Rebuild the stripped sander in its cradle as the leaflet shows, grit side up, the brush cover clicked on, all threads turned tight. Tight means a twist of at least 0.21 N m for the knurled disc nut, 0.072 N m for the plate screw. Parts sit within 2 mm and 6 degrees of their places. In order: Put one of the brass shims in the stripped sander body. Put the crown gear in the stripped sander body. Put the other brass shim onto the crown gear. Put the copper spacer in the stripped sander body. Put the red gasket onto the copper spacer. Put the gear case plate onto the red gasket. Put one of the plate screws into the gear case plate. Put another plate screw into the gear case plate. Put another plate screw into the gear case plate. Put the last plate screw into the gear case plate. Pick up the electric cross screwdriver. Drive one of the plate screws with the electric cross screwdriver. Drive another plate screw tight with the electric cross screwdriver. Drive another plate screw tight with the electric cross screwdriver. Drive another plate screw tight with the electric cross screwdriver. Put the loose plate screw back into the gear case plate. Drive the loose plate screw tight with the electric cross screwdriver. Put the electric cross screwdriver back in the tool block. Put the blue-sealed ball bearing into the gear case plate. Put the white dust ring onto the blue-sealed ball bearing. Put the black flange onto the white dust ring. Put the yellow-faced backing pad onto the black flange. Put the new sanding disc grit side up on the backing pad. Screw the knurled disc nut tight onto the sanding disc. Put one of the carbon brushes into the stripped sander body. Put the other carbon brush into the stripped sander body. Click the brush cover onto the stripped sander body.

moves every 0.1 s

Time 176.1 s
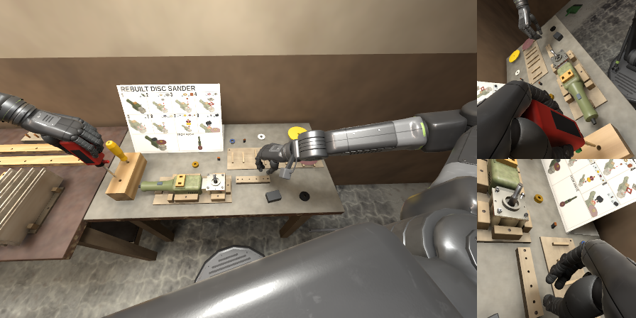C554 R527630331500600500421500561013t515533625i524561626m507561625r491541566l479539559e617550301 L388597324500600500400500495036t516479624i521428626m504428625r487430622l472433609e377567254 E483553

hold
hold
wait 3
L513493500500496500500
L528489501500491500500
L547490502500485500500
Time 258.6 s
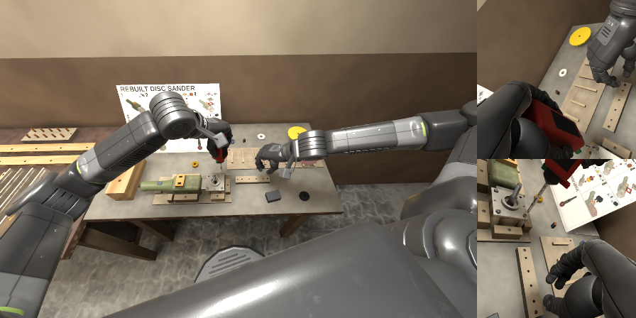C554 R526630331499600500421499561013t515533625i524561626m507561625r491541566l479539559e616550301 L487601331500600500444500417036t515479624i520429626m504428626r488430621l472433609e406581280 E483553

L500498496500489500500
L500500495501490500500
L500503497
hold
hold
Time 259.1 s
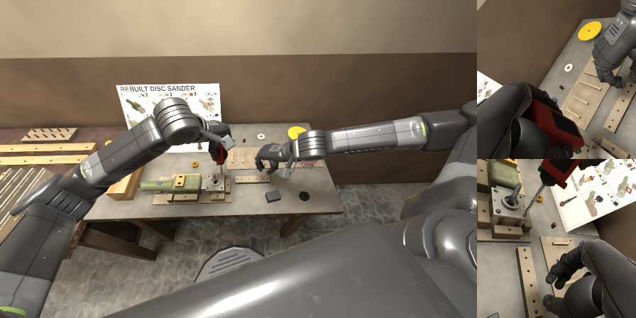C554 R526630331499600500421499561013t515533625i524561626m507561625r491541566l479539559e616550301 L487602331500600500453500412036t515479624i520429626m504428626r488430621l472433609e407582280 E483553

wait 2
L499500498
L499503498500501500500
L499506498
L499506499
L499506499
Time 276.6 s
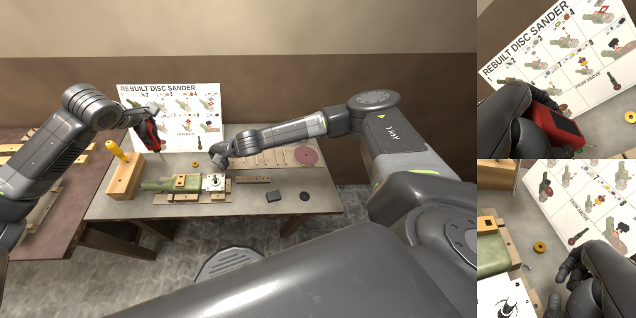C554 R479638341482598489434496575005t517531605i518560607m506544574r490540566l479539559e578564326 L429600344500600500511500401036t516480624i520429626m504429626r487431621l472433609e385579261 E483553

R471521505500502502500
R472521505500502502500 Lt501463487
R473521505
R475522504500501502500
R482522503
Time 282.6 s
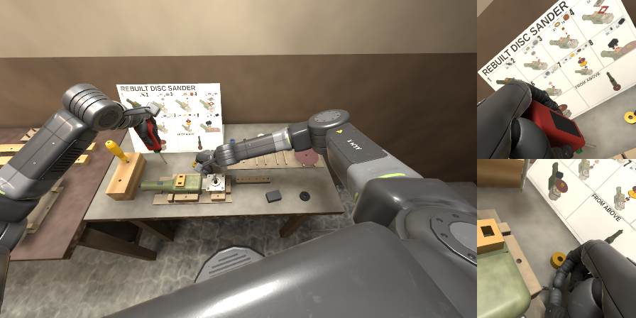C554 R463654344478597489436495577000t517536607i519553608m506544569r490541561l479540555e562576326 L430600344500600500511500401036t515480624i520429626m504429626r487431621l472433609e386579261 E483553

hold
hold
hold
R504500507
R507502513
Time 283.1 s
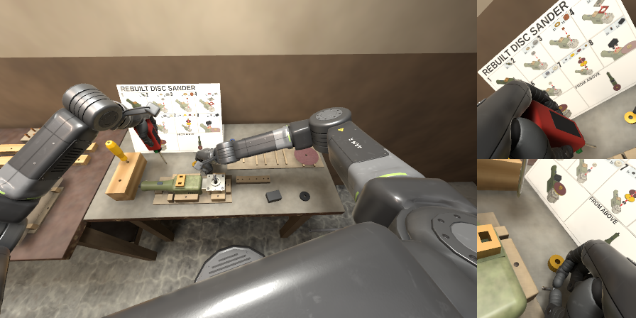C554 R463653346478597489436495577000t517536607i519553608m506544569r490541561l479540555e562576326 L430601344500600500511500401036t515480624i520429626m504429626r487431621l472433609e386579261 E483553

R509505516
R508509513 L501498499
R506510508
R503510502
R501507499
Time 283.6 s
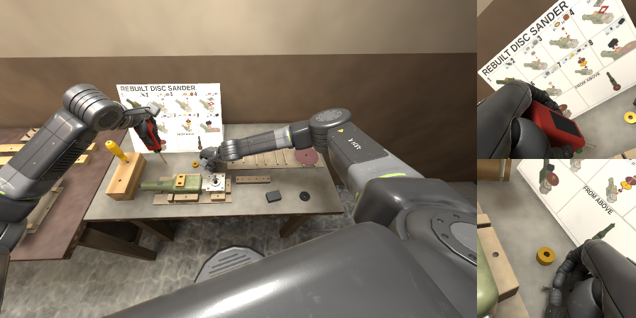C554 R466657350478597488436495577000t517536607i519553608m506544569r490541561l479540555e562576326 L430601344500600500511500401036t515480624i520429626m504429626r487431621l472433609e386579261 E483553

R500504499
R500501500 Lt501463487r501508498
hold
hold
hold
Rt501502499i500499500
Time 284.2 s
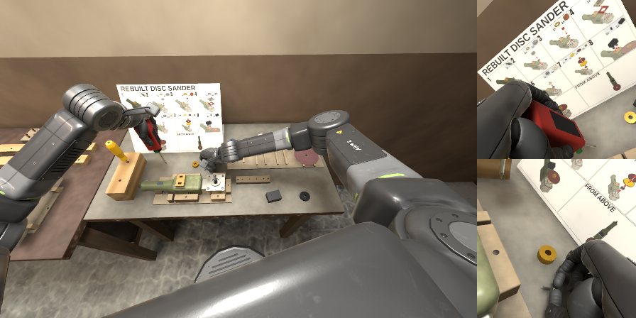C554 R466658351478597489436495577000t517536607i519553608m506544569r490541561l479540555e562577325 L430601344500600500511500401036t515480624i520429626m504429626r488431621l472433609e386579261 E483553

Rt500499500i500499500
Ri500501500
Rt500498500i500502500
R501499499t500497500i500505500m500500501r500500501
Rt500495500i499509500m500500503r500500502l500500502
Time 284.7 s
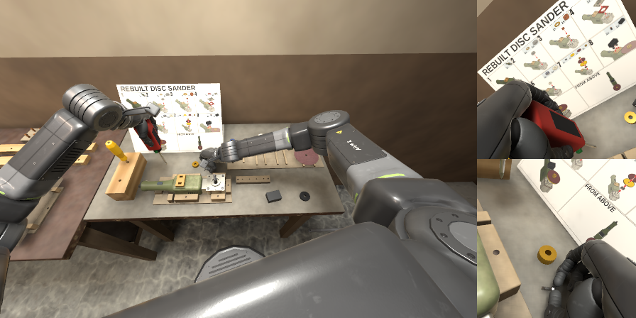C554 R466658351478597489436495577001t517534607i519555608m506544569r490541561l479540555e562577325 L430601344500600500511500401036t515480624i520429626m504429626r488431621l472433609e386579261 E483553

Rt500497500m500500504l500499503
Rt500499500m500500504r500500502
Ri499501500r500500502
Rl500500501
Rr500500502l500500501
hold
Rr500499501
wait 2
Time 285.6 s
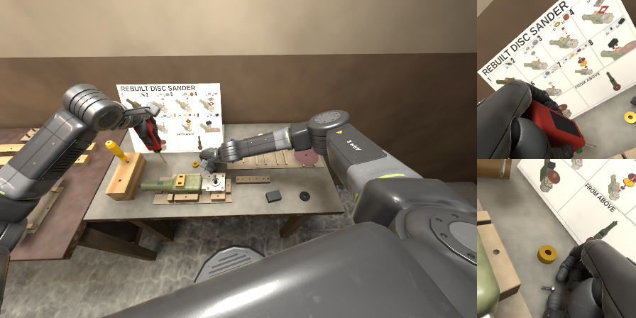C554 R466658351478597489436495577007t517531607i518563608m506543574r490540566l478539559e562577325 L430601344500600500511500401036t515480624i520429626m504429626r488431621l472433609e386579261 E483553

R500499499500495500500e495491504
R499499499500489500500e491482507
R499498499500485501500
R499499498500484500500
R500499499500484500500
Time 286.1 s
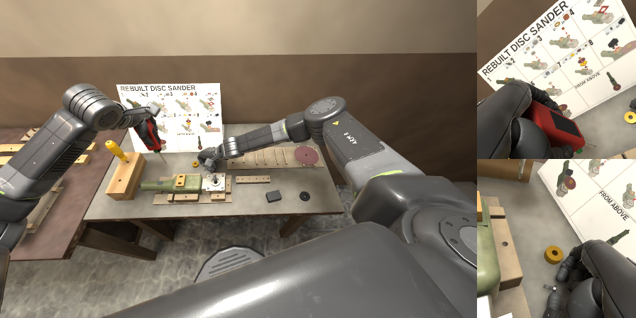C554 R465658350481597484423495563007t517531607i518563608m506543574r490540566l478539559e558570328 L430600344500600500511500401036t515480624i520429626m504429626r488431621l472433609e386579261 E483553

R499498499500485500500
R501497501500490500500
hold
hold
hold
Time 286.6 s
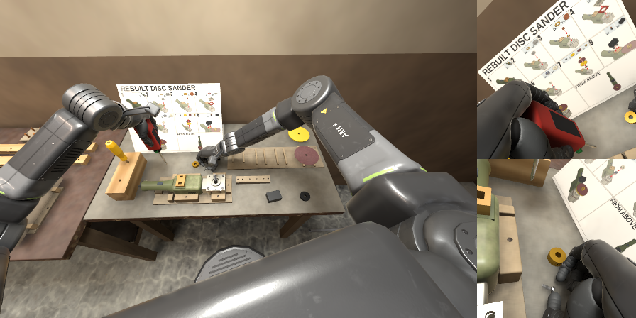C554 R465658350483597482416495554007t517531607i518563608m506543574r490540566l478539559e549559330 L430600344500600500511500401036t515480624i520429626m504429626r488431621l472433609e386579261 E483553

hold
hold
R500499498
hold
hold
R501499498
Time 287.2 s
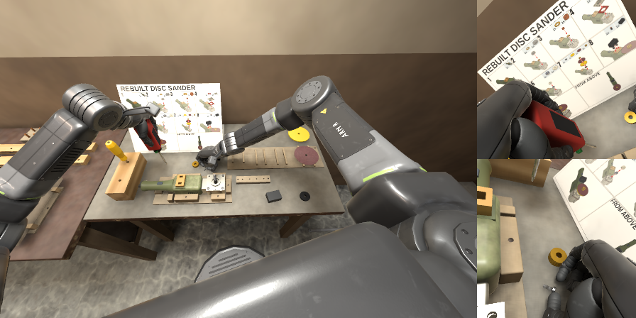C554 R465658350483597482416495554007t517531607i518563608m506543574r490540566l478539559e548559330 L430600344500600500511500401036t515480624i520429626m504429626r488431621l472433609e386579261 E483553

hold
hold
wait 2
R501500499
hold
hold
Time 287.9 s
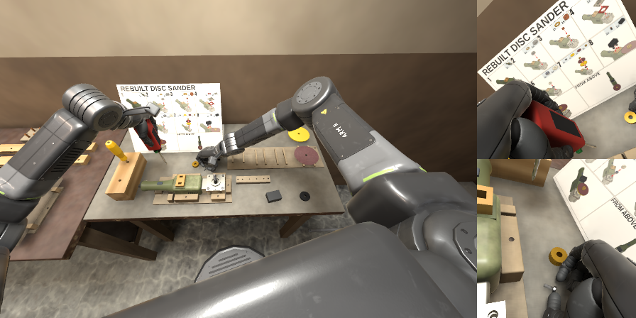C554 R465658350483597482416495554007t517531607i518563608m506543574r490540566l478539559e549559330 L430600344500600500511500401036t515480624i520429626m504429626r488431621l472433609e386579261 E483553

hold
hold
R501500499
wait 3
R500499498
hold
hold
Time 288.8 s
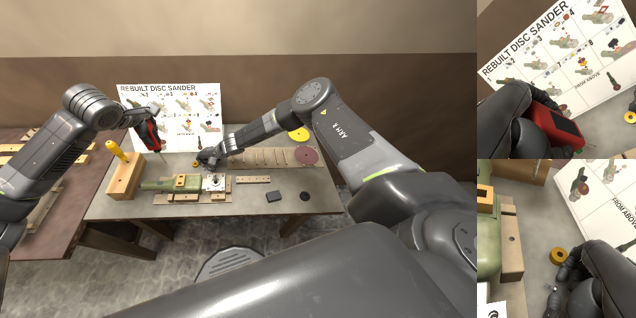C554 R465659350483597482416495554007t517531607i518563608m506543574r490540566l478539559e548560330 L430600344500600500511500401036t515480624i520429626m504429626r488431621l472433609e386579261 E483553

R501500499
hold
hold
Lt502463487r501508497
hold
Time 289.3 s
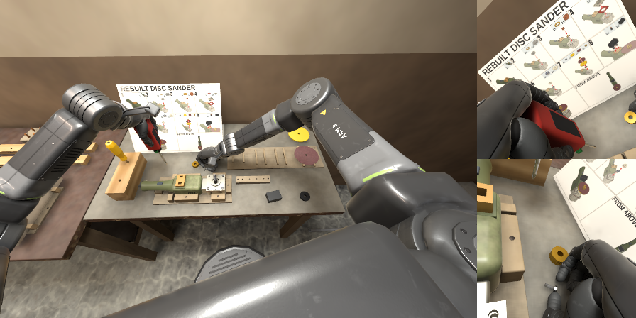C554 R465659350483597482416495554007t517531607i518563608m506543574r490540566l478539559e548560330 L430600344500600500511500401036t515480624i520429626m504429626r488431621l472433609e386579261 E483553

hold
R501499499
hold
hold
R501499499
R501500499
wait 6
Rt500505500i501495500
hold
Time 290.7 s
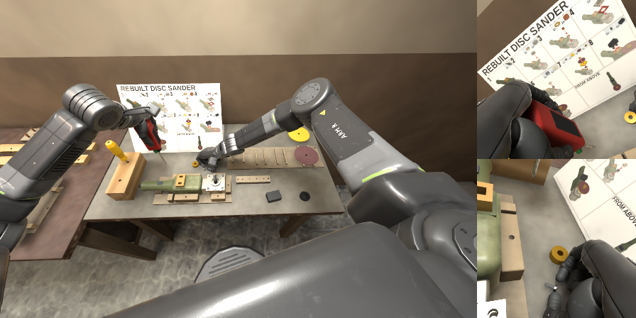C554 R465659350483597482416495554005t517532606i518562608m506543574r490540566l478539559e548560330 L430600344500600500511500401036t515480624i520429626m504429626r488431620l472433609e386579261 E483553

Ri501494500m500500501
Ri500494500
R501498499t500501500i500495499
R501499498t500498500i500499499
Rt500499499i500499498m500500497r500500498l501500498
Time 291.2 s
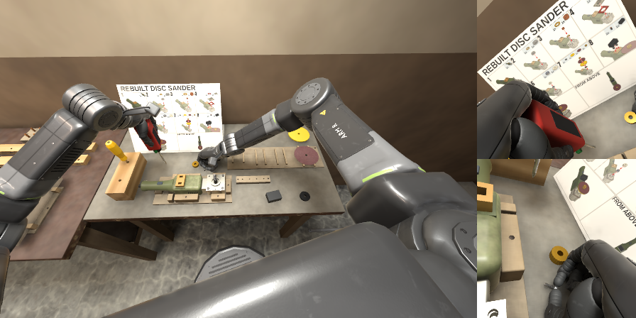C554 R465659350483597482416495554000t517535607i519555609m506543574r490540566l478539559e548560330 L430600344500600500511500401036t515480624i520429626m504429626r488431620l472433609e386579261 E483553

R500500498t501502498i501497498r500500497
R500500499m500500497l500500497
Ri500498500m500500497r500501498
R501500499t500502500r500501498l500501498
Rm500500498
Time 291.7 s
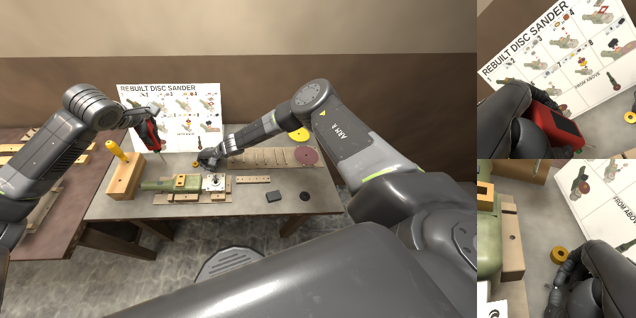C554 R465659350483597482416495554000t518535605i519554608m507543570r490541562l478540556e548560330 L430600344500600500511500401036t515480624i520429626m504429626r488431620l472433609e386579261 E483553

hold
hold
hold
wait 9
R501498498
R501495498
